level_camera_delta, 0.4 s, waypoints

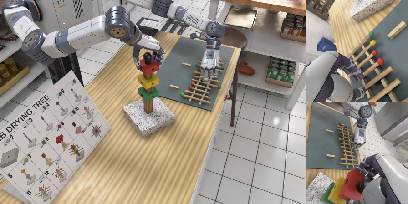R -21 591 802, 1 100 0, 83 0 56, 53, tips 12 13 124, 22 81 125, 5 80 125, -12 82 121, -28 77 109. L 260 822 995, 16 99 -6, 40 -1 92, 14, tips 15 -32 125, 24 -61 125, 6 -62 125, -10 -40 66, -21 -39 59. Base. Camera 882, 0 70 71, 100 -1 0

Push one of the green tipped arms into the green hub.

R500500500500500500484t505536491i500482497m499489498r500495500l500500500 L499502501t500501500i500500500m500500500r500500500l500500500 B500500500
